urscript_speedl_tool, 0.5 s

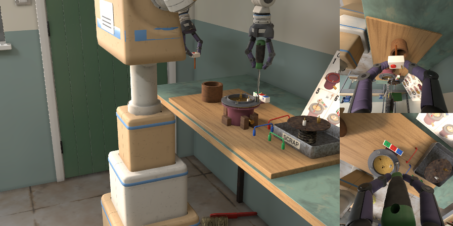R 317 342 1460, 0 100 0, 77 0 -64, 24, tips 0 -19 147, 0 22 147. L 105 373 1842, 29 88 -39, 80 0 60, 31, tips 0 24 146, 0 -23 146. Base. Camera 591, 0 34 94, 100 1 0

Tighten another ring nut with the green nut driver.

speedl(in_tool([0.000, 0.000, 0.014, 0.00, 0.00, 0.00]), a=5) # right
rq_move(239) # right
set_thumb([0.000, 0.007, -0.002]) # right
set_index([0.000, -0.008, -0.002]) # right
speedl(in_tool([0.000, -0.001, 0.000, 0.00, 0.00, 0.00]), a=5) # left
rq_move(223) # left
set_thumb([0.000, 0.000, 0.000]) # left
set_index([0.000, 0.000, 0.000]) # left
set_base([0.000, 0.000, 0.000])
